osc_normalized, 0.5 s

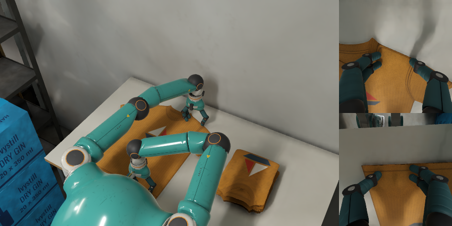R 270 107 18, 0 0 -100, -10 100 0, 60, tips 0 -39 145, 12 38 147, -12 38 147. L 704 143 17, 0 1 -100, 9 -100 -1, 61, tips 0 39 145, 12 -39 147, -12 -39 146. Camera -362 -589 1327, 55 46 -70, 60 -80 -5

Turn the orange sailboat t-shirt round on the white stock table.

[-0.001, 0.000, -0.005, 0.019, 0.013, -0.002, 0.32, 0.000, 0.033, -0.002, 0.000, -0.018, 0.000, 0.000, -0.023, -0.001, 0.000, 0.000, 0.000, 0.015, 0.008, 0.002, 0.29, 0.000, -0.028, 0.000, 0.000, 0.019, 0.000, 0.000, 0.018, 0.000]
